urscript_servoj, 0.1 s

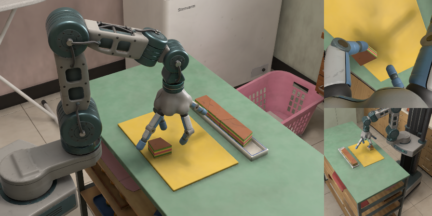R joints 15 13 -9 127 0 60 65, 456 -175 80, 2 -1 -100, -8 -100 1, 66, tips 0 -43 157, 124 0 138, 0 43 158, -124 0 138. Torso joints 530. Base. Camera -356 -944 982, 57 57 -59, 71 -70 1
servoj([0.2690, 0.2335, -0.1513, 2.2204, 0.0041, 1.0532, 1.1408])
rq_move(150)
set_thumb([0.000, -0.043, 0.157])
set_index([0.124, 0.000, 0.138])
set_middle([0.000, 0.043, 0.158])
set_ring([-0.124, 0.000, 0.138])
set_torso([0.530])
set_base([0.000, 0.000, 0.0000])

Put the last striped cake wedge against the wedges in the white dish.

servoj([0.2243, 0.3013, -0.2561, 2.3191, 0.0062, 1.0777, 1.3253])
set_thumb([0.000, -0.042, 0.157])
set_middle([0.000, 0.043, 0.157])
set_base([0.000, 0.000, 0.0001])
